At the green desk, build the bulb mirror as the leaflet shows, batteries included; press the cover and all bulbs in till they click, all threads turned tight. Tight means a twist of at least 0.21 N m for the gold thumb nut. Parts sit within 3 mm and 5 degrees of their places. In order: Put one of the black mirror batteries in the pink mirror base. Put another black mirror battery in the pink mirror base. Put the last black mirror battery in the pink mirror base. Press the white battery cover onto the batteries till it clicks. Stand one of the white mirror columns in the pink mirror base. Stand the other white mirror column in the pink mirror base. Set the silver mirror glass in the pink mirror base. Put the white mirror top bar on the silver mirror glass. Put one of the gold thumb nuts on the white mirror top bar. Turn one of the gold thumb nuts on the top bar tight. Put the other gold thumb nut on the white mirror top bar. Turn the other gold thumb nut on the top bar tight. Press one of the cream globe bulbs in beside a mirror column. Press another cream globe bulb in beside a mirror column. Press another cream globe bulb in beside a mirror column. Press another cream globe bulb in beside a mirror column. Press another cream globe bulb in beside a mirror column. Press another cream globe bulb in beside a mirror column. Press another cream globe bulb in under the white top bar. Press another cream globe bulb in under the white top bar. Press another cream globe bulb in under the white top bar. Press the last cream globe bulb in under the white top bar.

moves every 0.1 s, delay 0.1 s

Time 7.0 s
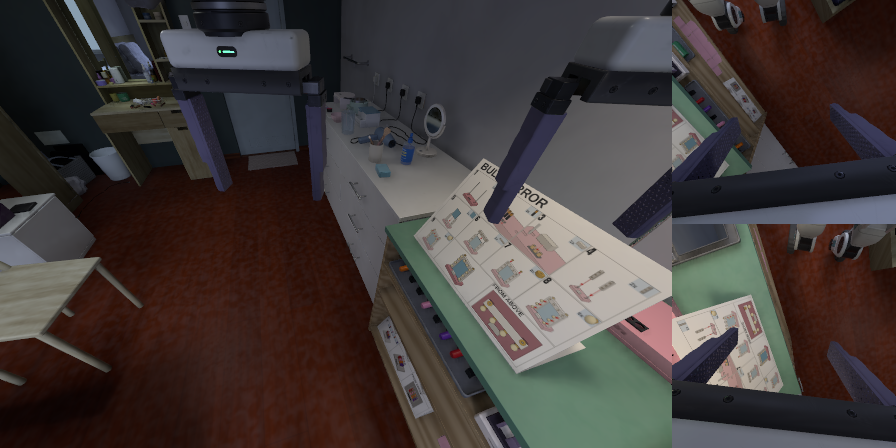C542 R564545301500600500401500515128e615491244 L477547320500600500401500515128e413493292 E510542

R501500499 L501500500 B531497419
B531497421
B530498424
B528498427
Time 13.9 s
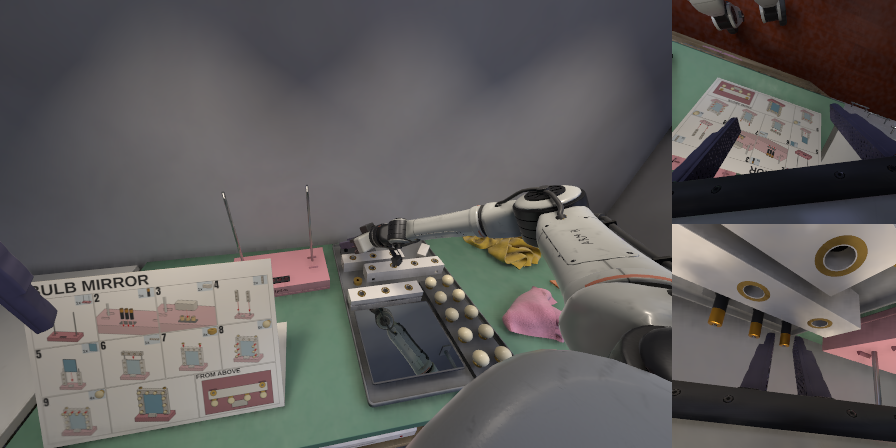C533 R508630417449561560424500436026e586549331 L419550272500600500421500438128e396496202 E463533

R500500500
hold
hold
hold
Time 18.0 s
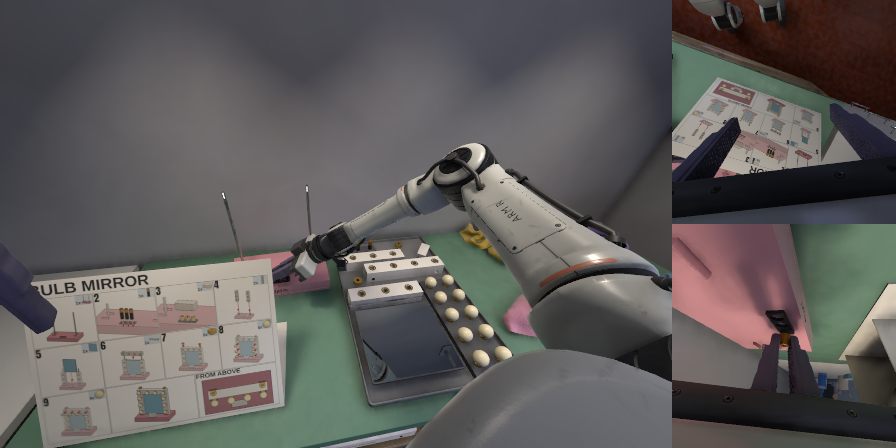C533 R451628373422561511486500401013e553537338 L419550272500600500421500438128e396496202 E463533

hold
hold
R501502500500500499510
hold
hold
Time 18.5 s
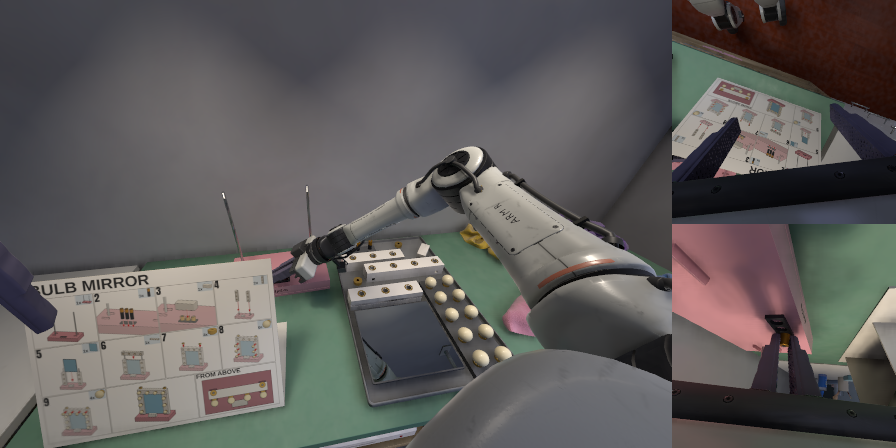C533 R451628373422562511486500401013e552537339 L419550272500600500421500438128e396496202 E463533

hold
hold
hold
R506497499
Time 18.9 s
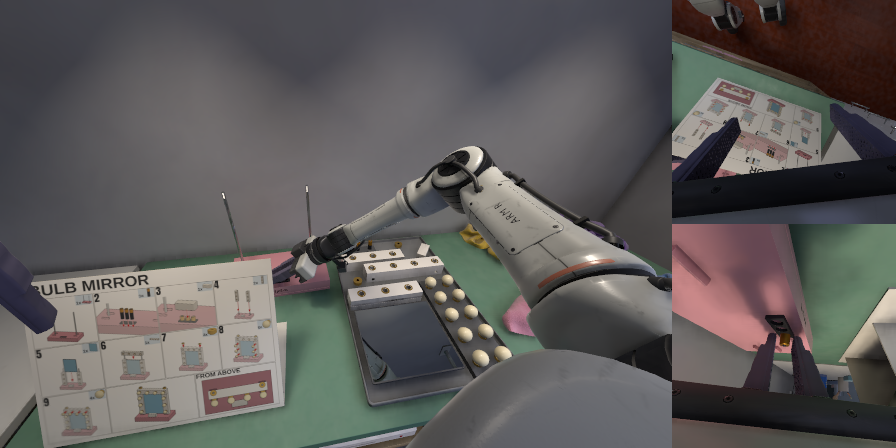C533 R451628373422562511486500401023e553537339 L419550272500600500421500438128e396496202 E463533

R515490497
R521483497498503501503
R523481496495508503500
R521482495492512504500
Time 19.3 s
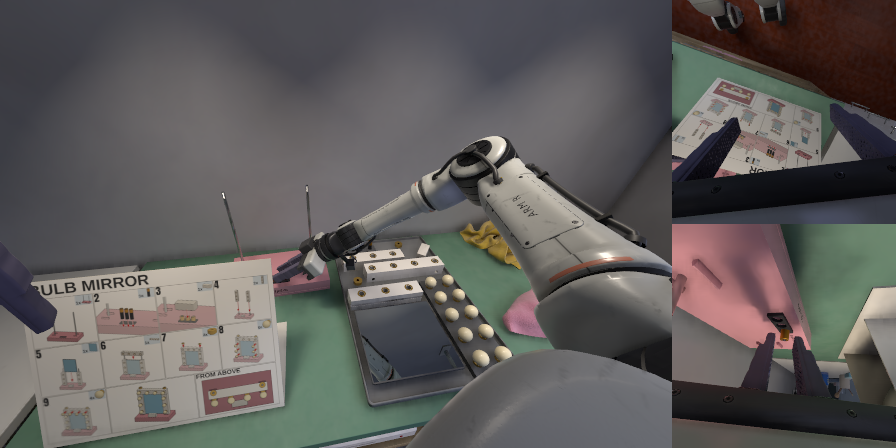C533 R461622372422561515478495403026e563532337 L419550272500600500421500438128e396496202 E463533

R518485495491515504500
R517486494490515504500
R518486493490515504500
R519486493490515504500
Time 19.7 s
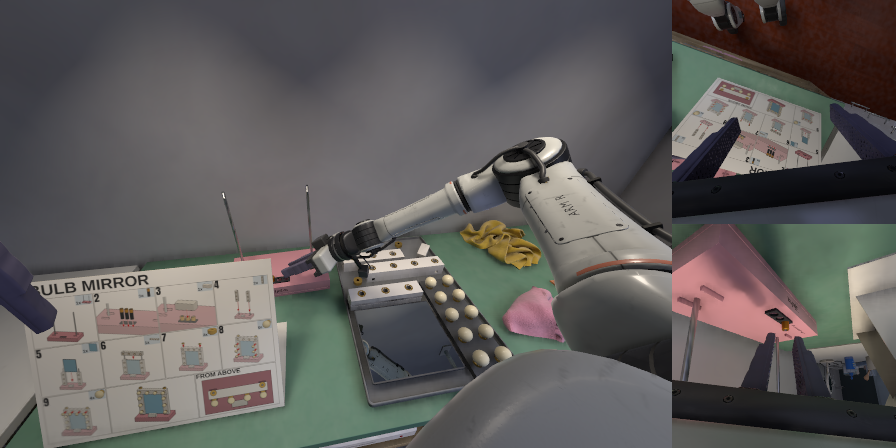C533 R469615369423559524457479412026e578533334 L419550272500600500421500438128e396496202 E463533

R519487492489515504500e533513487
R519486492489514504500e535517484
R520487491489514504500e530516484
R519487491489514504500e527510484
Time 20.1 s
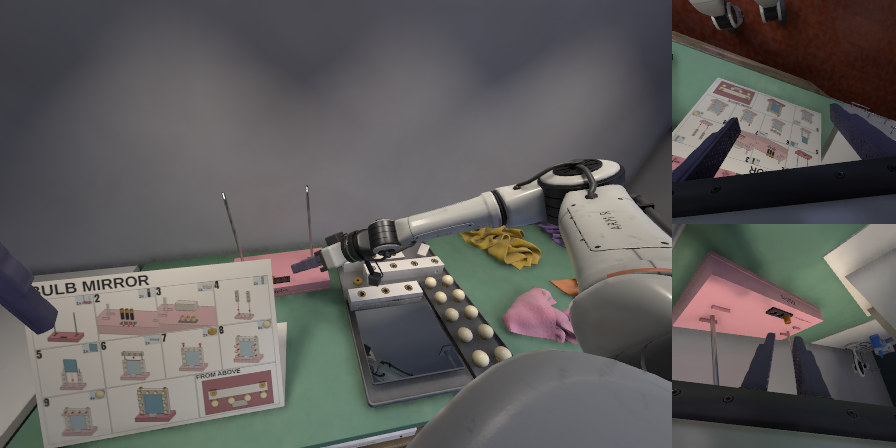C533 R476610366425559530442465426026e593539327 L419550272500600500421500438128e396496202 E463533

R519486492489514504500
R519488492489514503500
R519488493489514503500
R519488494489514504500
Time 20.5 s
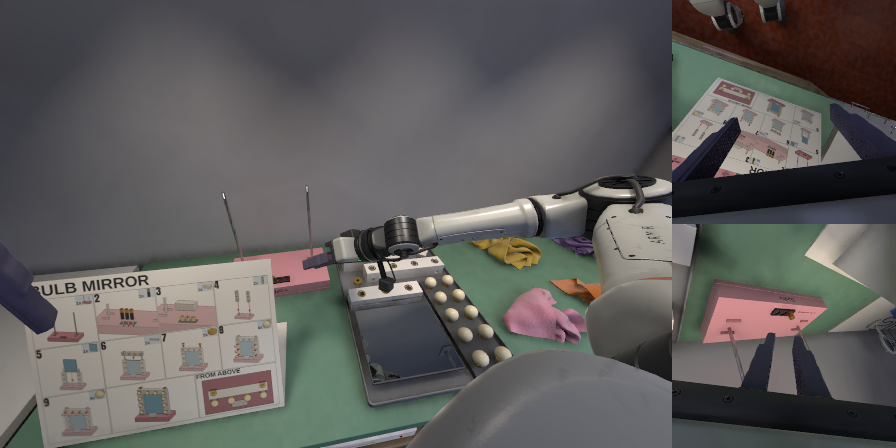C533 R485604363430561536431451447026e602541321 L419550272500600500421500438128e396496202 E463533

R519488495488514504500
R518489495488514504500
R517490496488513504500
R517491498488513504500
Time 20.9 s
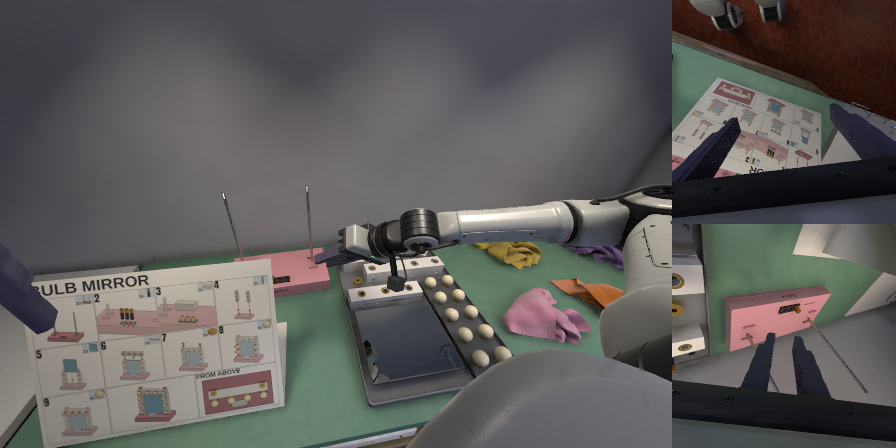C533 R493600361434564539425439473026e609542314 L419550272500600500421500438128e396496202 E463533

R517491499488513504500
R516492500488513503500
R516493502488513503500
R515494504488513504500
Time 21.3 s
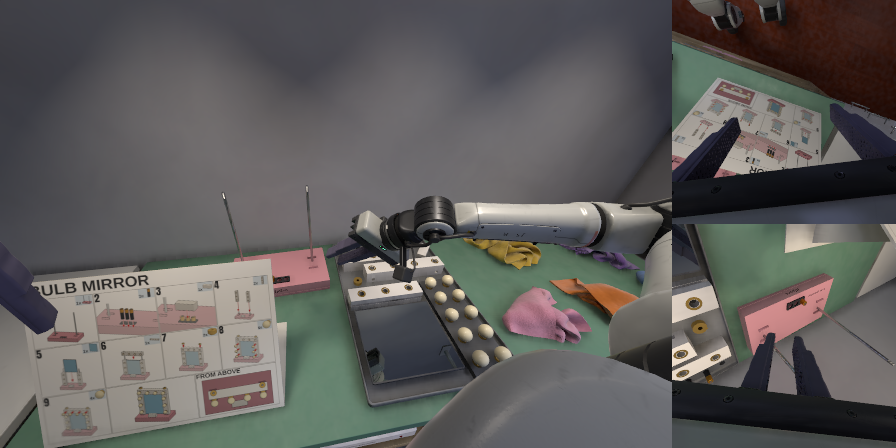C533 R500596361438568540426433500026e613543310 L419550272500600500421500438128e396496202 E463533

R515495505487513504500
R514496507487513504500
R513497509487513504500
R512499511487513504500
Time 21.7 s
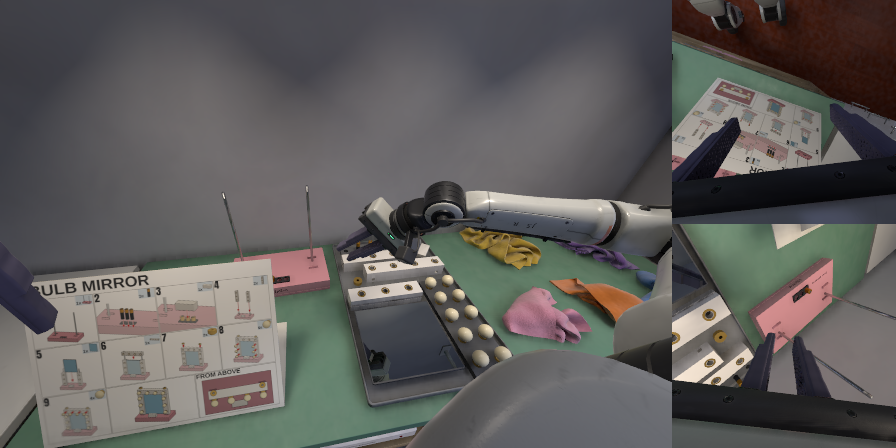C533 R506594364442572538433431527026e614544307 L419550272500600500421500438128e396496202 E463533

R511500513488513505500
R510501514488513505500
R510502516487513504500
R509503518487512504500
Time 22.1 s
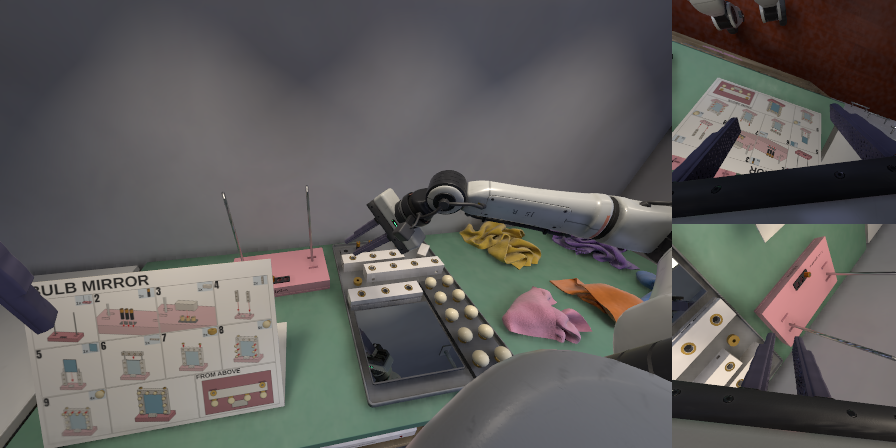C533 R511594370444575535446435553026e614543308 L419550272500600500421500438128e396496202 E463533

R508505520488512505500
R508506522488512505500
R508508523487513505500
R507509525487513505500
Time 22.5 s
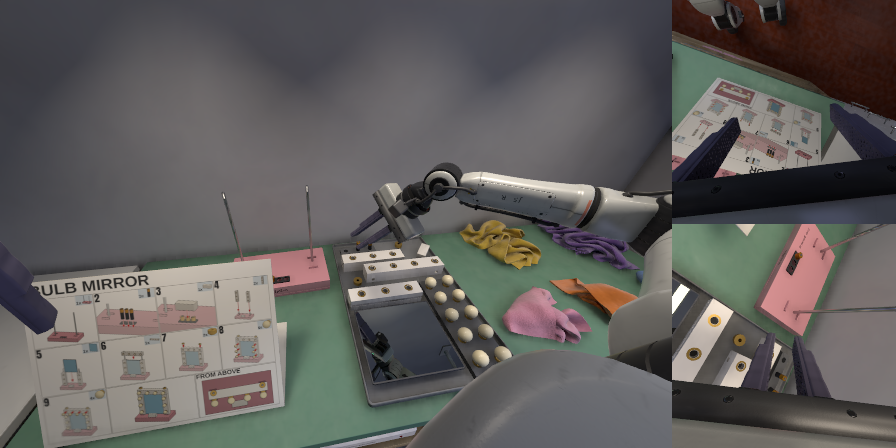C533 R514597379445578530462444573026e611542312 L419550272500600500421500438128e396496202 E463533

R506511526488513506500
R506512527488512506500
R506513527488512505500
R506514528488513505500
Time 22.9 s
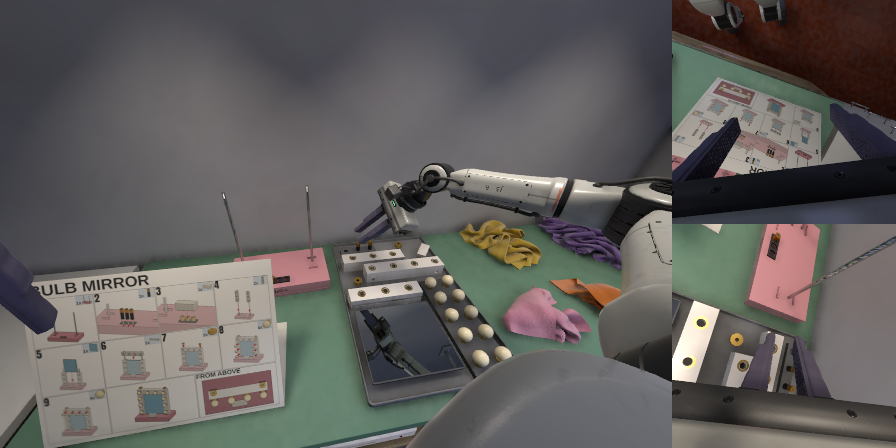C533 R517602391443578526481458589026e605541318 L419550272500600500421500438128e396496202 E463533

R506516528488513505500e482496515
R506517528489513506500e480497515
R507518527489513506500
R508518526489514505500
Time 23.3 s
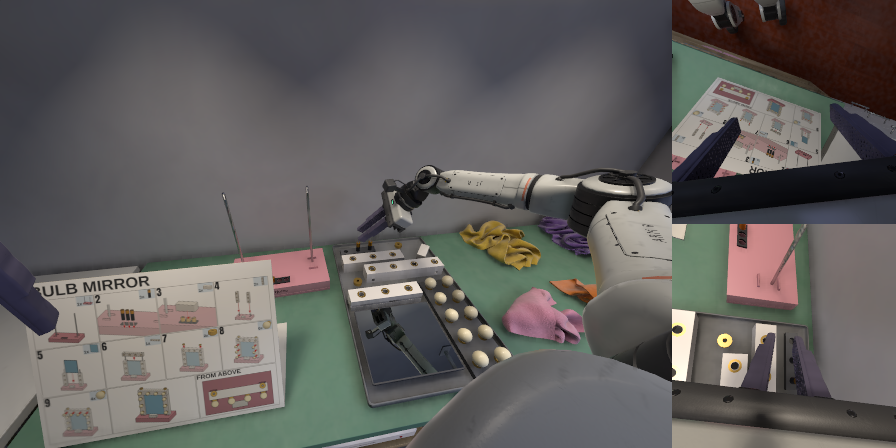C533 R520610403441578522502474597026e596541325 L419551272500600500421500438128e396496202 E463533

R509519524489514505500
R510520522489514505500
R511521519490514505500
R511518515491513505500
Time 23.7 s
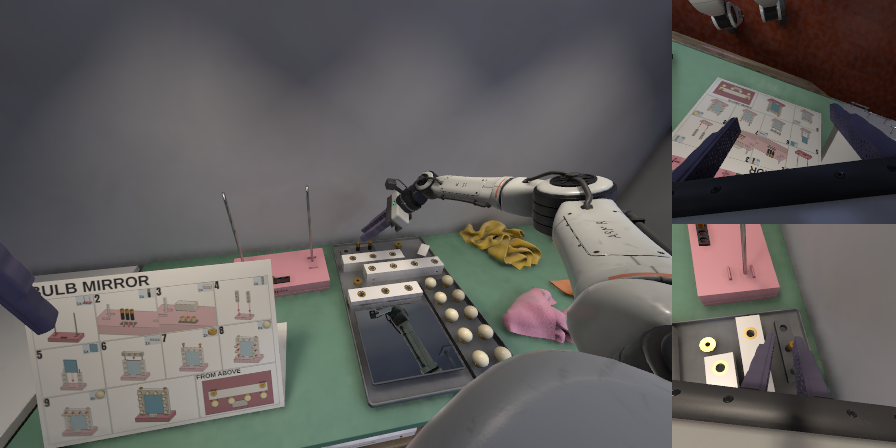C533 R524618412440577521524492597026e587545330 L419551272500600500421500438128e396496202 E463533

R510514510493510503500
R506508506496506502500
R502504503
R501501501
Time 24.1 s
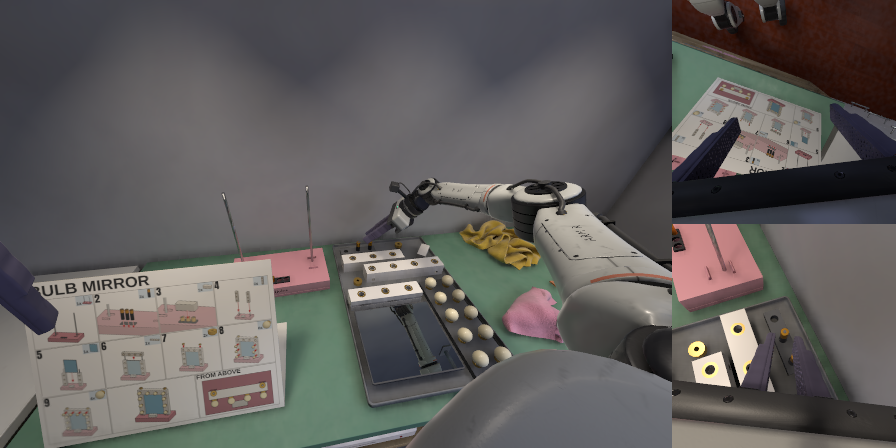C533 R526622416439576521534500594026e584548332 L419551272500600500421500438128e396496202 E463533

hold
hold
R496507501500500499500
R491513503
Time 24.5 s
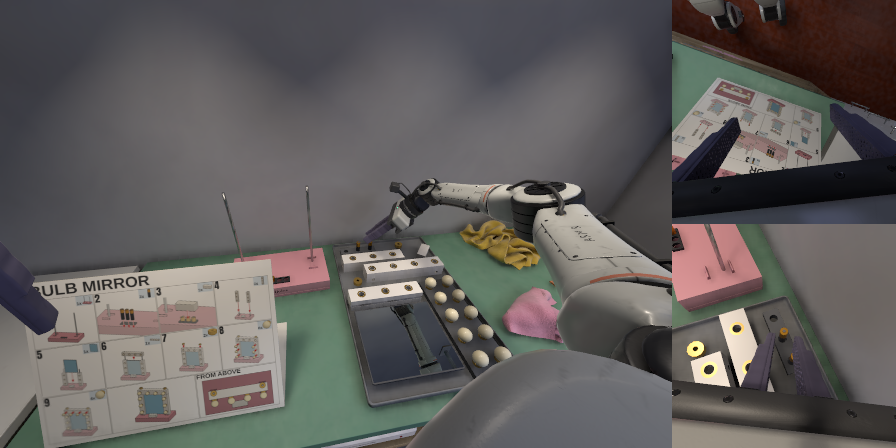C533 R526623416439576522534500594026e583548332 L419551272500600500421500438128e396496202 E463533

R489515504
R490513504
R490512503
R491511503
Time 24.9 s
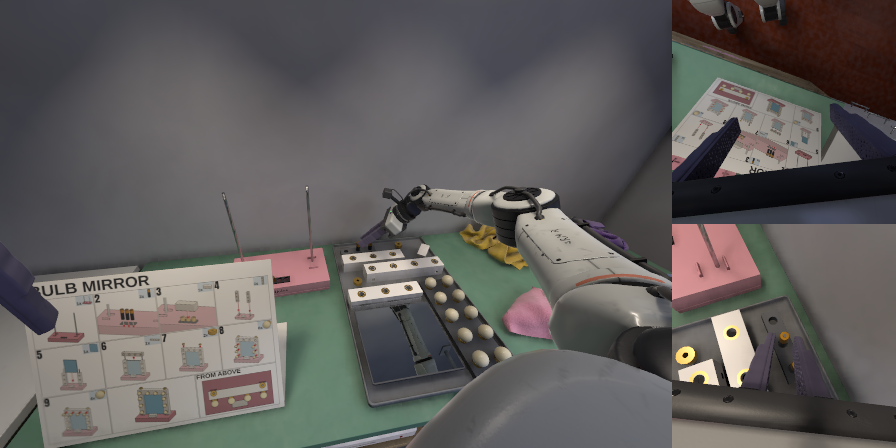C533 R521629417439577521533500594026e577552334 L419551272500600500421500438128e396496202 E463533

R495507503
hold
hold
R500500499501500500474
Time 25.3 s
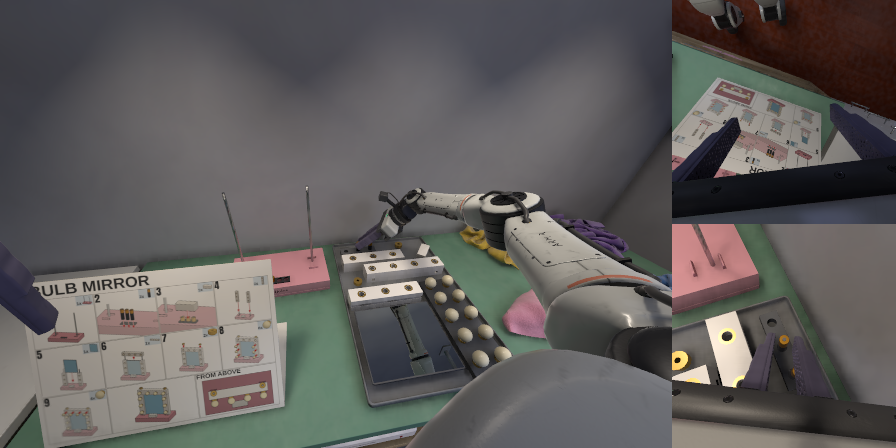C533 R520631418440577522533500594026e575553334 L419551272500600500421500438128e396496202 E463533

R500500500
hold
hold
hold
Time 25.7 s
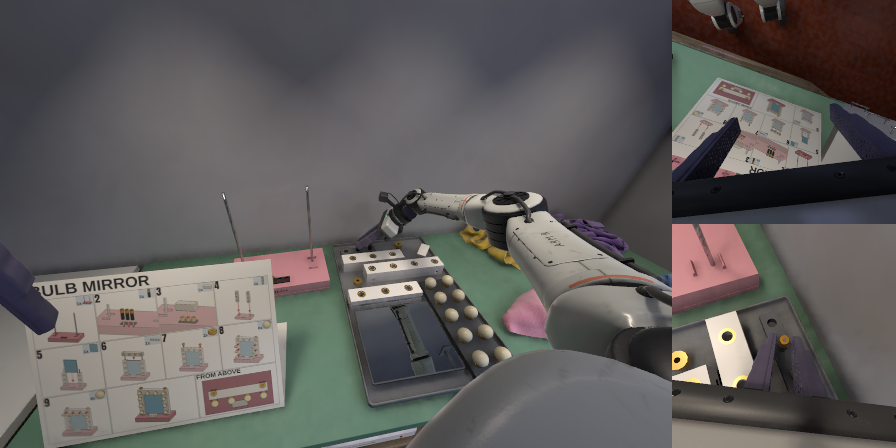C533 R520631418440577522534499594013e576553334 L419551272500600500421500438128e396496202 E463533

hold
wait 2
R500488500
R498477499499501500500
R489472493496501499500
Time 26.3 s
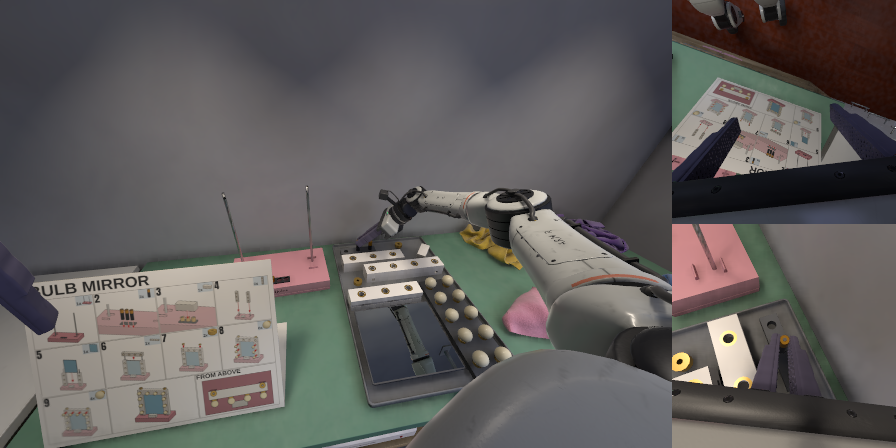C533 R520626418440577522534500594013e578550334 L419551272500600500421500438128e396496202 E463533

R477473485494501499500e504477500
R470478474496500499500e510476497 Le500501500
R468483464498498498500
R468486458500496499500
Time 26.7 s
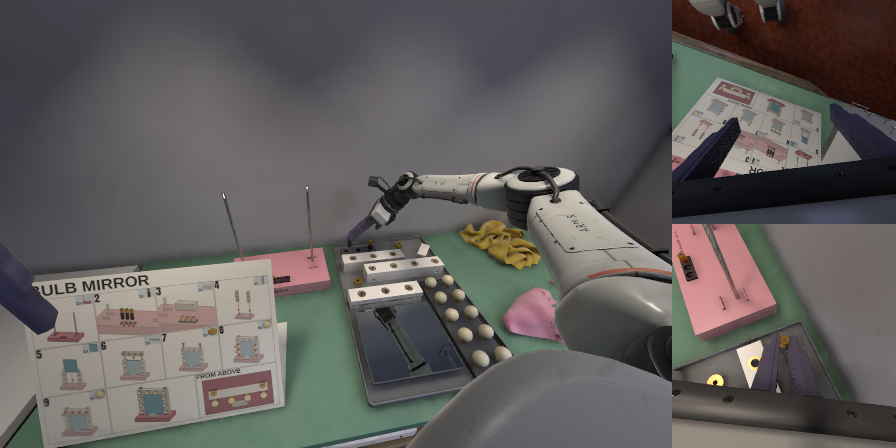C533 R506616405442579518534503594013e582540333 L419550272500600500421500438128e396496202 E463533

R467489457501496500500
R466492457502495500500
R465493458502494501500
R462495459502494502500
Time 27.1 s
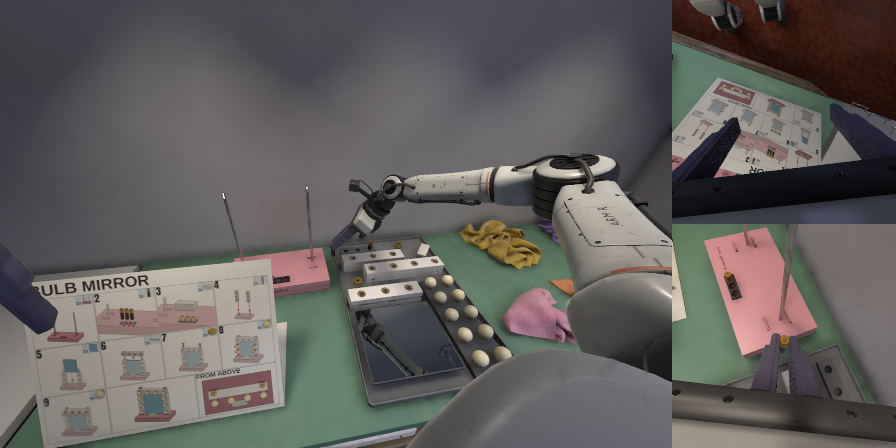C533 R492612386440578516527500596013e587536330 L419550272500600500421500438128e396496202 E463533

R460497462502494503500
R456499467503494504500
R452503473502494504500
R450508483501494503500
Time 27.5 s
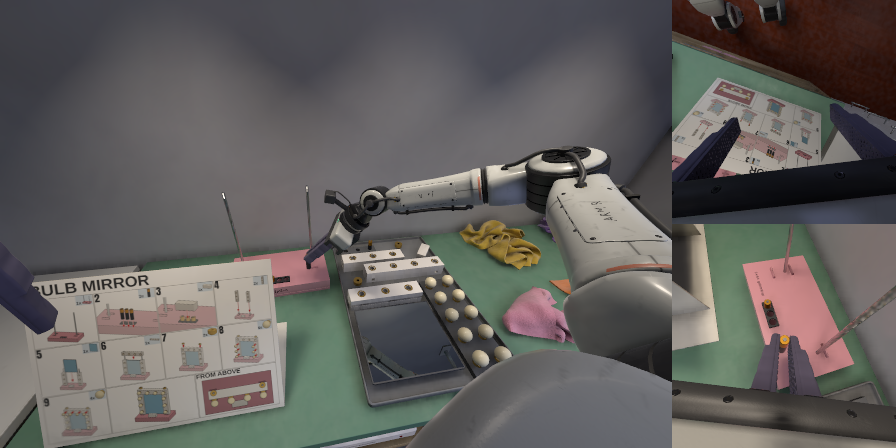C533 R474612374435575514519498598013e580534333 L419550272500600500421500438128e396496202 E463533

R452511495500495501500
R463513503499497499500
R476511507498499497500
R488506506
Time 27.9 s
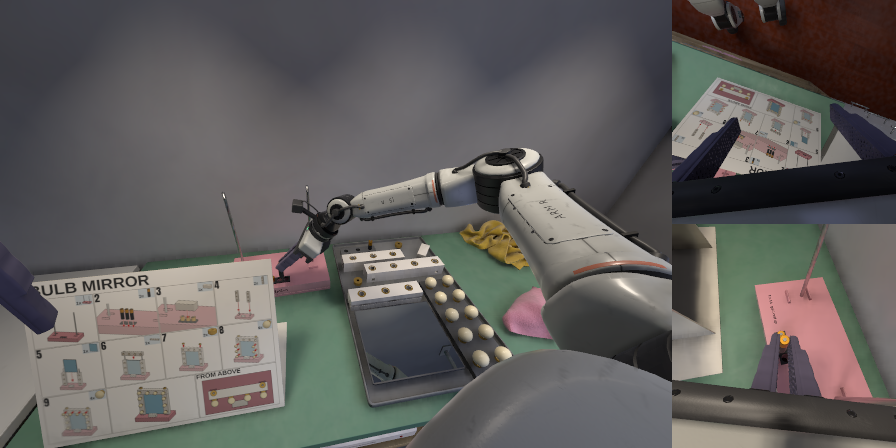C533 R458617373436576509514500599013e564537337 L419550272500600500421500438128e396496202 E463533

R496501502500500499500
hold
hold
R501505501
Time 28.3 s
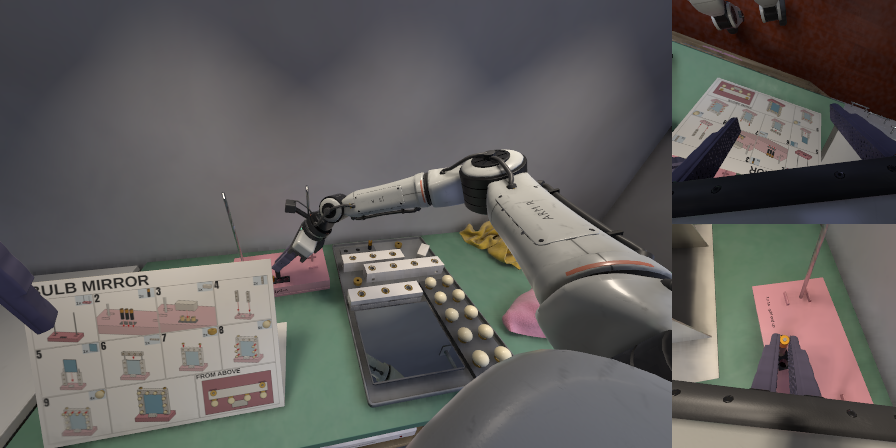C533 R457618374437577509514499599013e562537338 L419550272500600500421500438128e396496202 E463533

R502510501500500501500
R501512500
R501510500
R500505500
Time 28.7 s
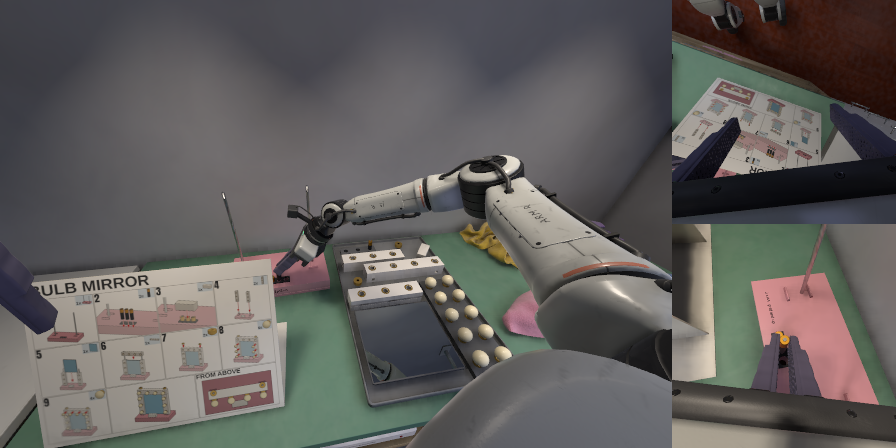C533 R458622374436576509514500599013e562540338 L419550272500600500421500438128e396496202 E463533

hold
R500500500
hold
R500502500
R500509500
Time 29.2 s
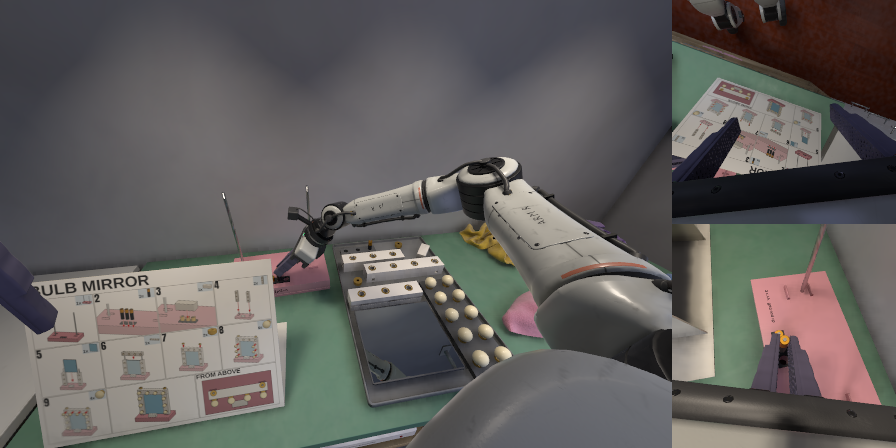C533 R458623374436576509514500599013e562540338 L419550272500600500421500438128e396496202 E463533

R500516500
R500516500
R500512500
R500506500
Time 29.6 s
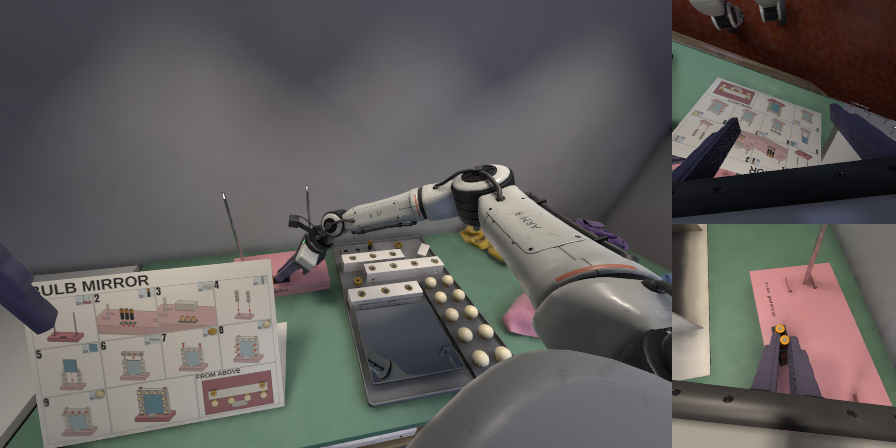C533 R457629374436576509514500599013e561544338 L419550272500600500421500438128e396496202 E463533

hold
hold
R501502500499500500510
hold
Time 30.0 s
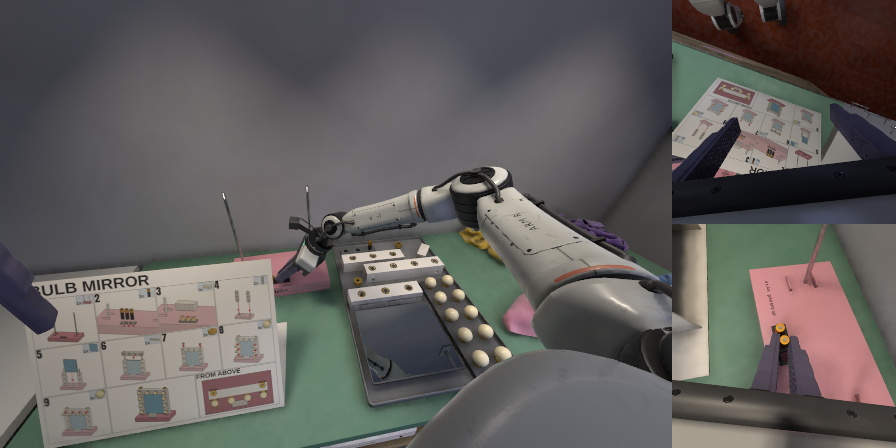C533 R457629374436576509514500599013e561545338 L419550272500600500421500438128e396496202 E463533

R501502500500500499500
hold
hold
hold
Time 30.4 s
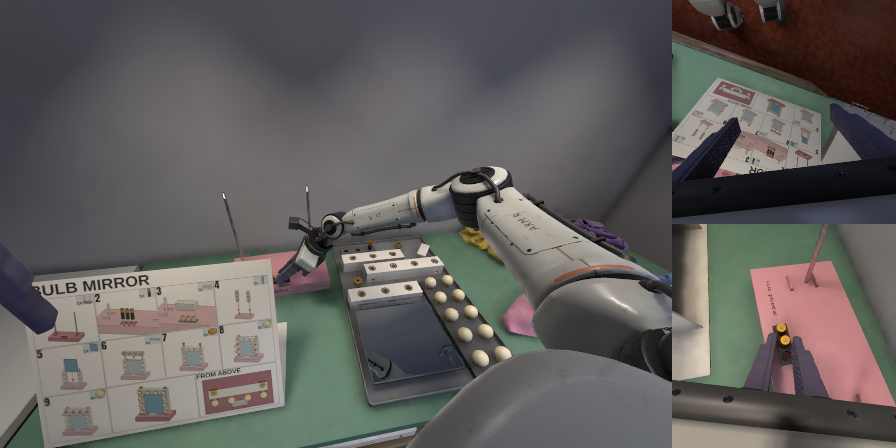C533 R457629374436576509514500599022e561544338 L419550272500600500421500438128e396496202 E463533

R502500501
R508492500
R516484500500500500503
R527482506500504500500
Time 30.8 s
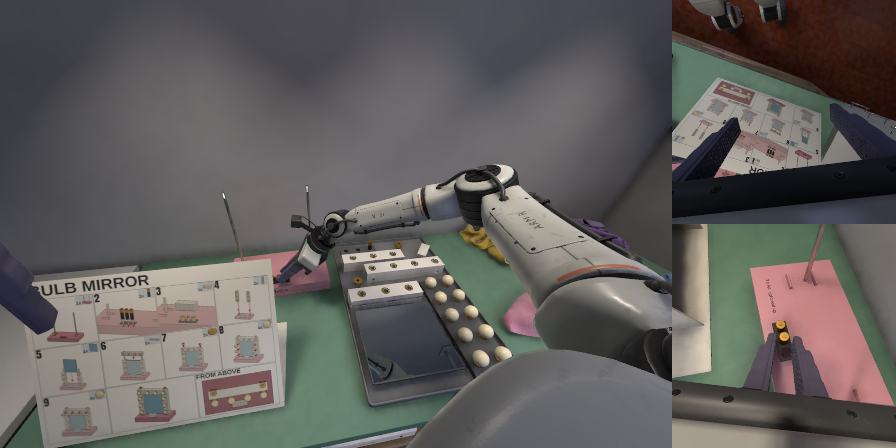C533 R463625374436576510515500599023e565542338 L419550272500600500421500438128e396496202 E463533

R537488514500508500500
R543494521500511500500e531492491
R545498524499512500500e527493491
R545499525499513500500e527499490
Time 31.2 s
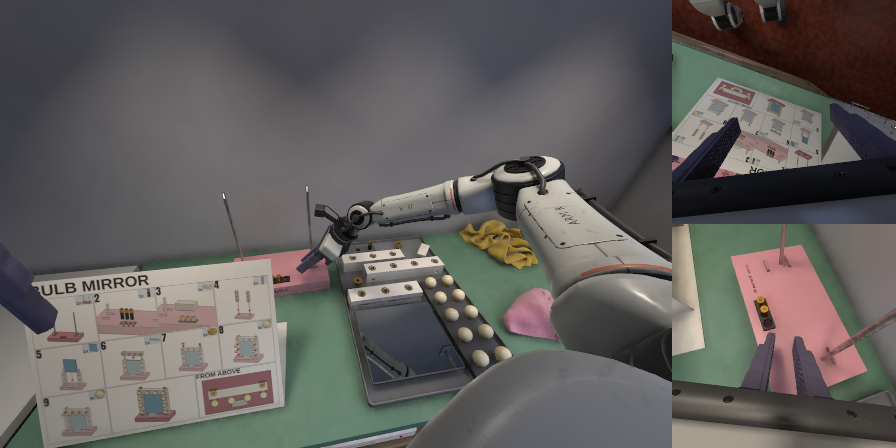C533 R481622384439576520531500595026e578538334 L419550272500600500421500438128e396496202 E463533

R546500526500514500500e529504488
R547501526500514500500
R546500526500513500500
R546499526500513499500
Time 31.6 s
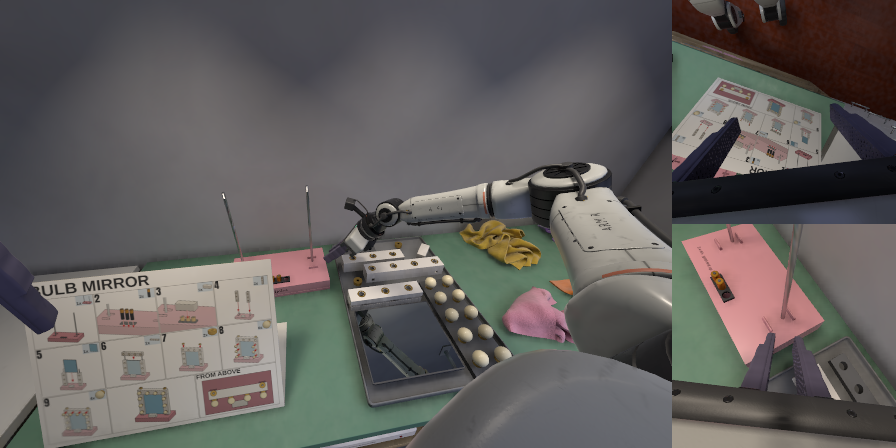C533 R499623394443576530548501588026e590540329 L419550272500600500421500438128e396496202 E463533

R546499526500513499500
R547500526500514500500
R547501526500514500500
R547500526500513500500
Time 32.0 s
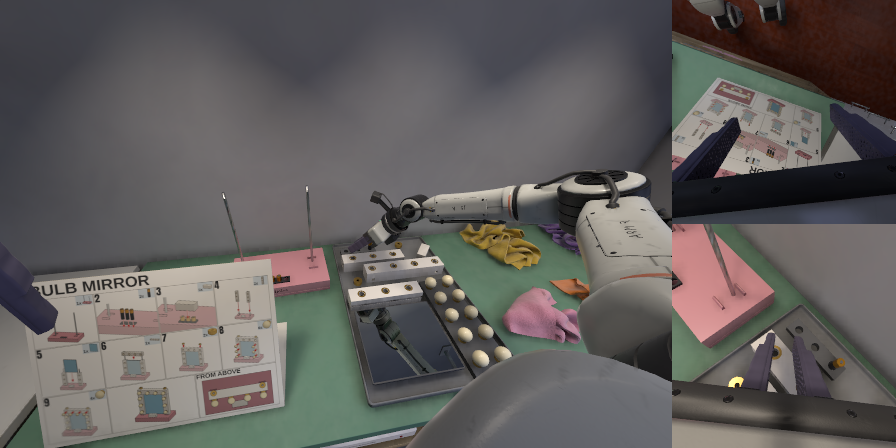C533 R519622405451577541565501576026e597541325 L419550272500600500421500438128e396496202 E463533

R544500524500512499500
R536500519501510499500
R524499514501508500500
R513500508
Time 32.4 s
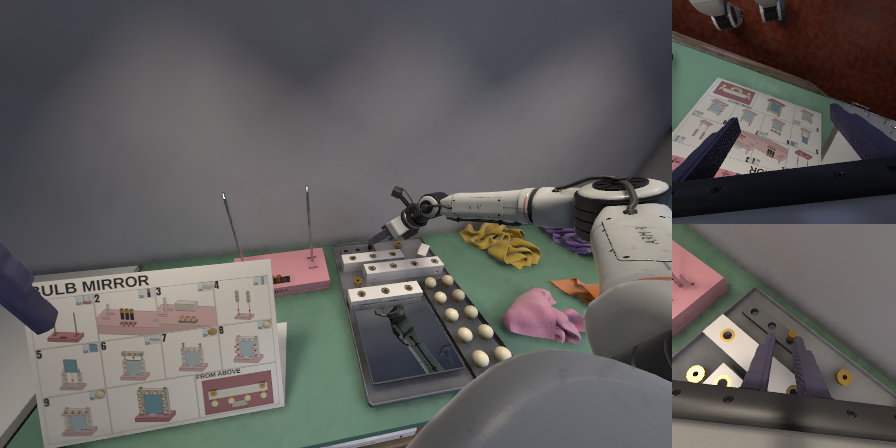C533 R535622414458576549576500565026e600542322 L419550272500600500421500438128e396496202 E463533

hold
hold
hold
hold
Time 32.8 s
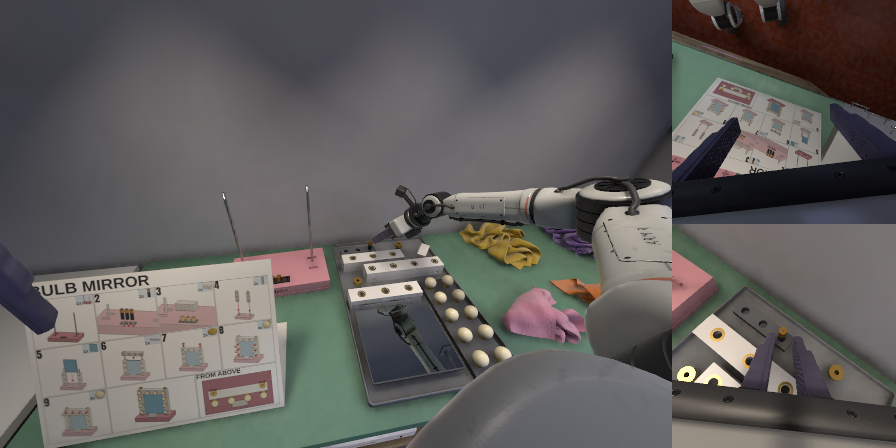C533 R536622414458576549576500565026e600542322 L419550272500600500421500438128e396496202 E463533

hold
R496506503
R493512506
R492515508
R493514509
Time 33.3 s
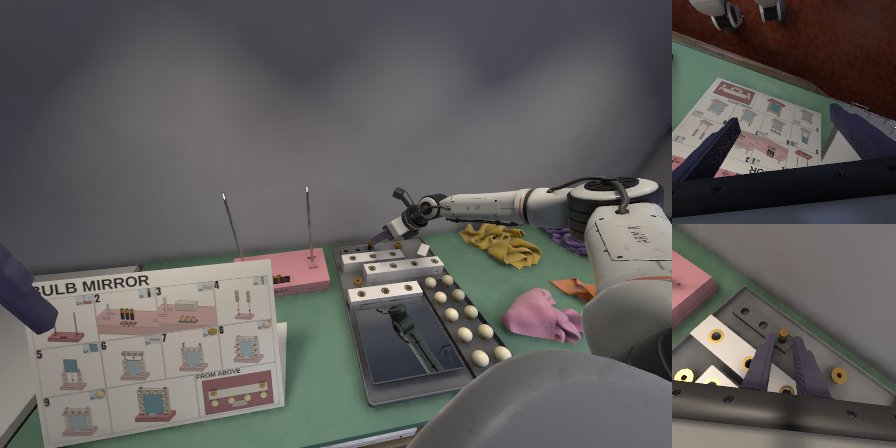C533 R534626416458577549576500565026e596543325 L419550272500600500421500438128e396496202 E463533

R493513508
R494511507
R496506504
R499502501
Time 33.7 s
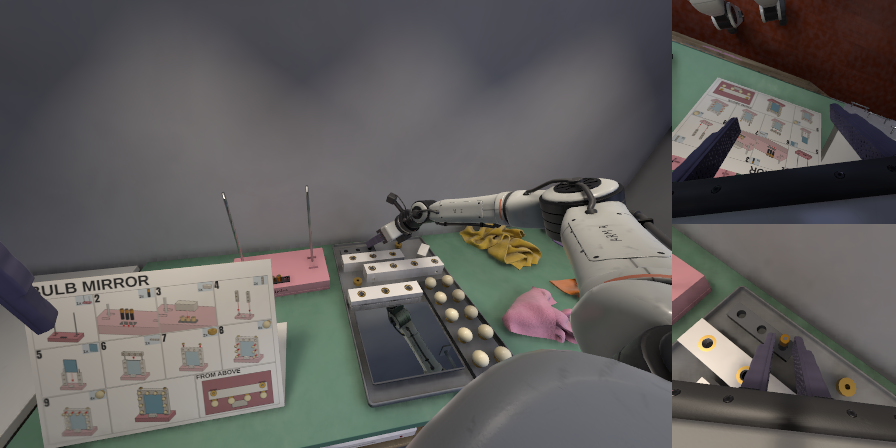C533 R531631419458577549576500565026e591545328 L419550272500600500421500438128e396496202 E463533

hold
R501500500500501500474
hold
hold
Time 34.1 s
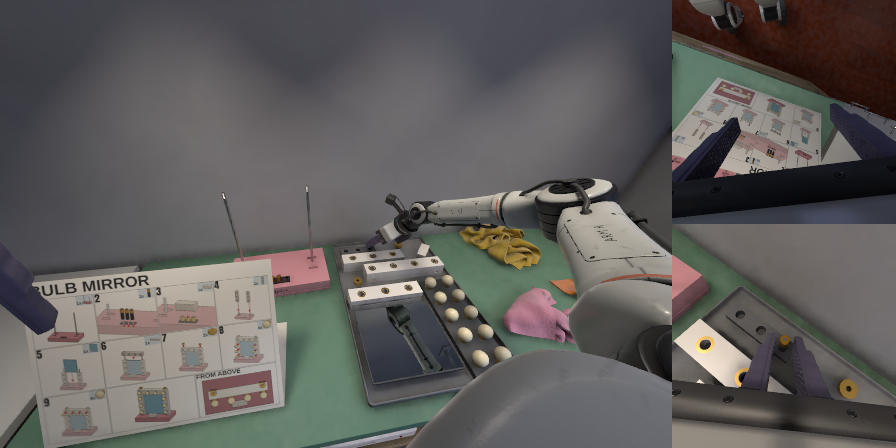C533 R531631419459577549577500564026e591545328 L419550272500600500421500438128e396496202 E463533

hold
hold
hold
hold
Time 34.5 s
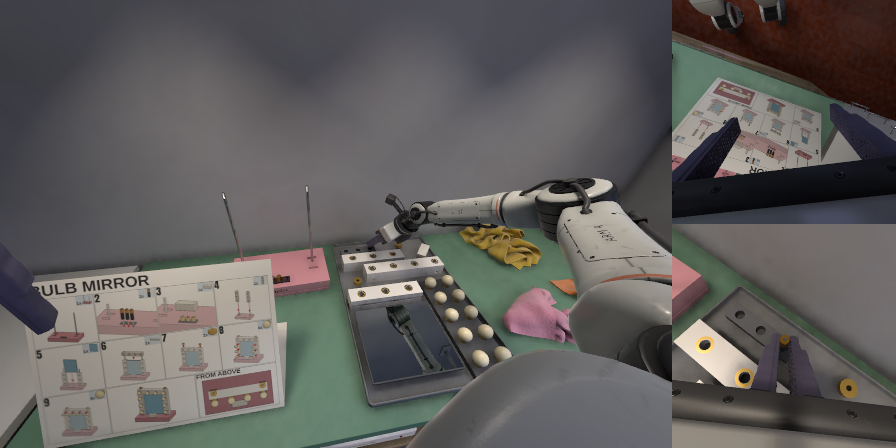C533 R531631419459577549577500564013e591545328 L419550272500600500421500438128e396496202 E463533

hold
R500488500
R498477499500499500500
R489472490500496500500
R478473481500493500500
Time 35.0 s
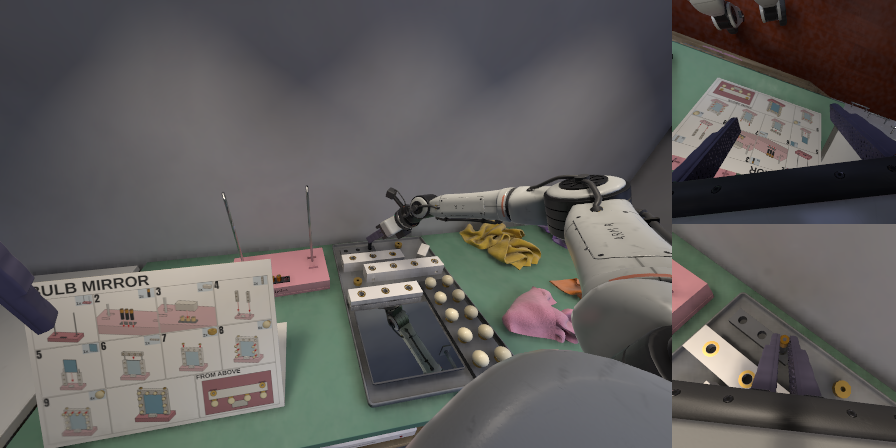C533 R529623418457576548575500566013e594542326 L419550272500600500421500438128e396496202 E463533

R469475474500491499500
R463477470500490499500
R460480467501490500500
R459483466501489500500
